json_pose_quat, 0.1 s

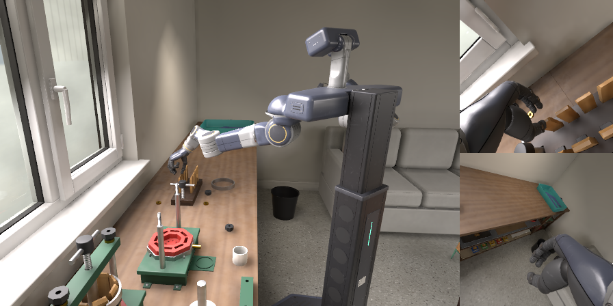R 397 -377 404, 0 0 -100, 99 -17 0, 16, tips 15 31 124, 23 63 126, 6 62 126, -10 40 66, -22 39 59. L 702 315 139, 0 0 -100, -66 -75 0, 21, tips 15 -29 124, 24 -65 125, 6 -65 126, -10 -40 66, -21 -39 60. Base. Camera -668 986 735, 77 -56 -31, -59 -81 1
{"right": {"position": [0.397, -0.377, 0.404], "rotation": [0.001, -0.765, -0.644, 0.000], "gripper": 0.016, "thumb": [0.015, 0.031, 0.124], "index": [0.023, 0.063, 0.126], "middle": [0.006, 0.062, 0.126], "ring": [-0.010, 0.040, 0.066], "little": [-0.022, 0.039, 0.059]}, "left": {"position": [0.702, 0.315, 0.139], "rotation": [0.000, -0.936, 0.351, 0.000], "gripper": 0.021, "thumb": [0.015, -0.029, 0.124], "index": [0.024, -0.065, 0.125], "middle": [0.006, -0.065, 0.126], "ring": [-0.010, -0.040, 0.066], "little": [-0.021, -0.039, 0.060]}, "base": [0.000, 0.000, 0.000]}

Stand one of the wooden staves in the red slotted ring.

{"right": {"rotation": [0.000, -0.765, -0.644, 0.001], "thumb": [0.015, 0.032, 0.124], "index": [0.024, 0.062, 0.125], "little": [-0.021, 0.039, 0.060]}, "left": {"position": [0.698, 0.314, 0.130], "gripper": 0.022, "index": [0.024, -0.066, 0.126], "middle": [0.006, -0.066, 0.126]}}
